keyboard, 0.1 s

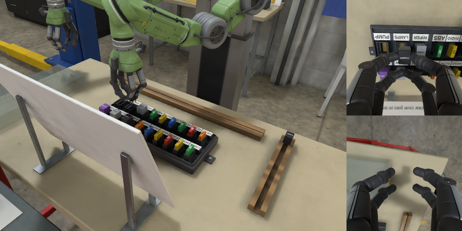R -422 414 1018, 0 100 0, 39 0 92, 32, tips 18 -24 146, 18 24 146, -18 24 146, -18 -24 146. L -122 427 682, 1 100 0, 84 -1 -55, 14, tips 18 15 145, 18 -15 146, -18 -5 145, -18 3 145. Base. Camera 530, 2 59 80, 100 -4 0

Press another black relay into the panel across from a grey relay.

L> a1 f3 x14
